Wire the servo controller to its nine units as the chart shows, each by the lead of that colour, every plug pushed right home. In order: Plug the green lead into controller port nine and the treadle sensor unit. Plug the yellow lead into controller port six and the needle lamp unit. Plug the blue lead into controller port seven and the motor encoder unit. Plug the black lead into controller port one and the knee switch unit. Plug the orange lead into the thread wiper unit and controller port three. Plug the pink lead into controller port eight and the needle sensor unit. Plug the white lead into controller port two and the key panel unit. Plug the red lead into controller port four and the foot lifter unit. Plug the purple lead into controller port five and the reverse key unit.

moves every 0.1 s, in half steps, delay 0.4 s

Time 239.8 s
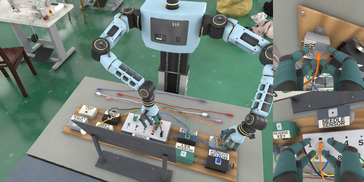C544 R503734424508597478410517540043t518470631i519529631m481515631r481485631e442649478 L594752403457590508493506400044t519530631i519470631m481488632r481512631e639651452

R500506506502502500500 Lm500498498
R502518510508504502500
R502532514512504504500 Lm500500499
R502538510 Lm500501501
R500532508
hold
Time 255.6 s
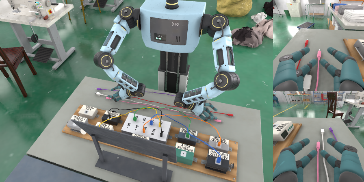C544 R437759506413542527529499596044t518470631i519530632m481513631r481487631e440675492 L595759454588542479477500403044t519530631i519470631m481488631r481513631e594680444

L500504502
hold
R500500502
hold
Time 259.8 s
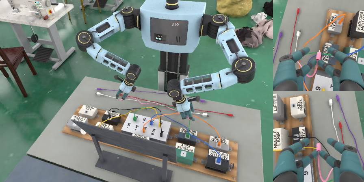C544 R462731475467594510544506590044t518470631i519530632m481509630r481492629e418647503 L548728432535594501489505401044t519530631i519470631m481489631r481506628e602653432

R553480433480508460500e500500502 L397498449508492546500
R555490431480508460500e504508496 L395506449508494546500
R555500431480506460500e506510492 L395508449508494546500
R551514439480506460500e504526500 L394512451508494544500
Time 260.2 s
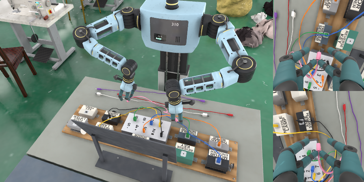C544 R470723466488599501547505588044t518470631i519530632m481509630r481492629e416645506 L533722425513599507491509401044t519530631i519470631m481489631r481506628e601652432

R543534448480506462500e502534506 L394516451508492544500
R528566468482506464500e500544516 L394530451506492538500
R514592484484506470500 L402542455504494532500
R504592498488504480500 L428550469502496520500
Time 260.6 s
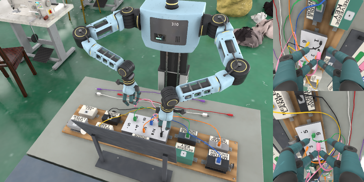C544 R480721453511599490552503585044t518470631i519530632m481509630r481492629e417646505 L514722416486598513492512401044t519530631i519470631m481488631r481506628e594656432

R500574504 L460550484
R502544506 L486534496498498504500
L498518500
L504506502
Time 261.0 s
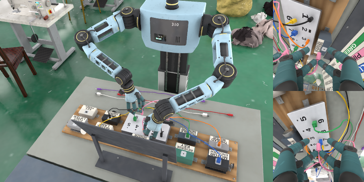C544 R486732445533592479556499583044t518470631i519530632m481509630r481492629e417655507 L493727406462591518492516402044t519530631i519470631m481488631r481506628e577663435

hold
hold
hold
hold
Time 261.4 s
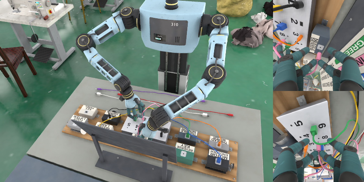C544 R486740445535591477556500583044t518470631i519530632m481509630r481492629e418657508 L489732405459590518492516402044t519530631i519470631m481488631r481506628e574665436

hold
R504500502
hold
hold
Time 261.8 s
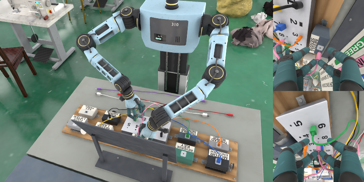C544 R486740445535591477556500583044t518470631i519530632m481509630r481492629e418657508 L489733405459590517492515401044t519530631i519470631m481488631r481506628e574665436

hold
R502506500502500496500 L498504502500500496500
R502512498502500494500 L496508502502500492500
R502516498502502494500 L496512502502500492500
R502516500 L500512502
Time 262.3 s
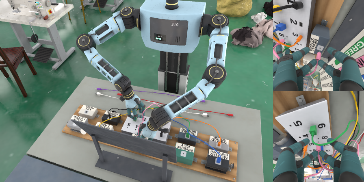C544 R486740445535591477556500583044t518470631i519530632m481509630r481492629e418657508 L489733405459590517492515401044t519530631i519470631m481488631r481506628e574665436

R502516502 L502514502
R502514502500500500500 L504514504
R502512502 L504510504
hold
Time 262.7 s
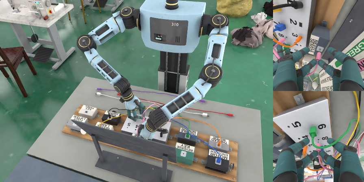C544 R487742445538590478556497583044t518470631i519530632m481509630r481492629e419658507 L488734405463591518493517402044t519530631i519470631m481488631r481506628e570665437

hold
hold
R502500502
R502492504
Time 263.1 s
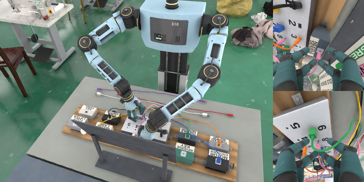C544 R487743445538589477556497583044t518470631i519530632m481509629r481492629e419659507 L489736405463591518493517402044t519530631i519470631m481488631r481505628e569665438

R500490506
R498492506
R498498506
R500504504
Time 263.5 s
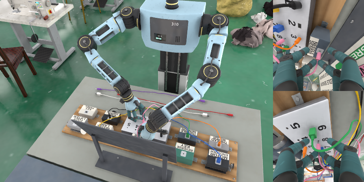C544 R487743445538590477556497583044t518470631i519530632m481509629r481492629e419659508 L488737405463591518493517402044t519530631i519470631m481488631r481505628e569665438

R502510504
R502514502
hold
hold
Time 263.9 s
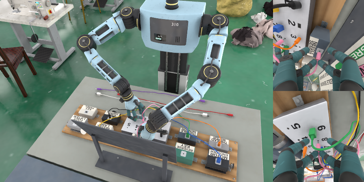C544 R486743446538590478556497582044t518470631i519530632m481509629r481492629e418659508 L488737405463591518493517402044t519530631i519470631m481488631r481505628e569665438

hold
hold
R500512500 L502510502
R500522500 L502520500
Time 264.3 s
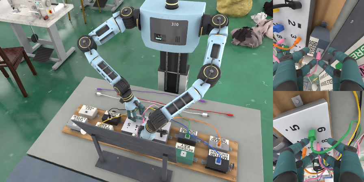C544 R486744446538590477556497583044t518470631i519530632m481509629r481492629e419660508 L488737405463591518493517402044t519530631i519470631m481488631r481505628e569665438

R500532500 L502532502
R500534502 L502534502
R500532502 L504532502r500486493
L502524502r500486493
hold
